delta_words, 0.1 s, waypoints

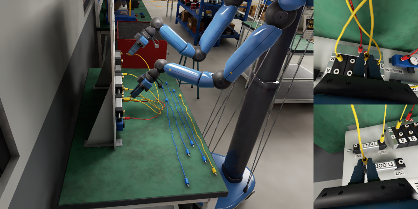R -116 507 1365, -63 77 -9, 15 1 -99, 13. L -81 665 1132, -63 77 -10, 15 -1 -99, 13. Base. Camera 783, 4 54 84, 100 -7 0

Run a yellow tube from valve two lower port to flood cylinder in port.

R left 15 up 2 near 2 cw 1 close 13 L left 16 up 1 near 3 tipaway 0 close 13 B500500500
